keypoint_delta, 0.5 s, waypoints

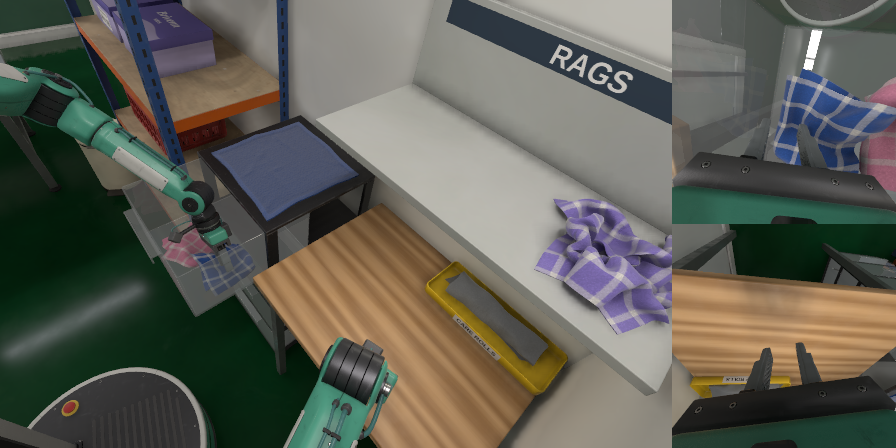R 118 660 220, 24 91 35, -83 0 56, 32. L -234 842 551, 29 89 -34, -57 45 69, 37. Base. Camera 1575, 7 76 65, 100 -9 0

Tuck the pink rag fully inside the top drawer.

R500500500500501500500501500 L479421522490503511492509509 B500500500
